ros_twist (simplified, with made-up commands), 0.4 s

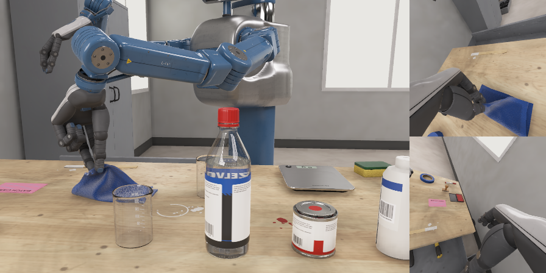R 777 -63 1225, 0 0 -100, 100 0 0, 136, tips 21 -15 175, 30 148 177, 6 149 178, -18 150 173, -40 147 146. L 901 439 987, -1 20 -98, -8 98 20, 0, tips 22 -55 178, 34 -71 178, 13 -74 178, -14 -61 80, -31 -59 73. Camera 1197 1218 1199, -62 -76 -18, -77 63 0

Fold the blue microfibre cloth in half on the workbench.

right_twist: {linear: {x: 0.000, y: 0.000, z: 0.000}, angular: {x: 0.00, y: 0.00, z: 0.00}}
right_gripper: {position: 0.136}
right_thumb: {thumb_x: 0.000, thumb_y: 0.000, thumb_z: 0.000}
right_index: {index_x: 0.000, index_y: 0.000, index_z: 0.000}
right_middle: {middle_x: 0.000, middle_y: 0.000, middle_z: 0.000}
right_ring: {ring_x: 0.000, ring_y: 0.000, ring_z: 0.000}
right_little: {little_x: 0.000, little_y: 0.000, little_z: 0.000}
left_twist: {linear: {x: 0.016, y: -0.034, z: -0.046}, angular: {x: 0.16, y: 0.03, z: -0.03}}
left_gripper: {position: 0.000}
left_thumb: {thumb_x: 0.000, thumb_y: 0.000, thumb_z: 0.000}
left_index: {index_x: 0.000, index_y: 0.000, index_z: 0.000}
left_middle: {middle_x: 0.000, middle_y: 0.000, middle_z: 0.000}
left_ring: {ring_x: 0.000, ring_y: 0.000, ring_z: 0.000}
left_little: {little_x: 0.000, little_y: 0.000, little_z: 0.000}
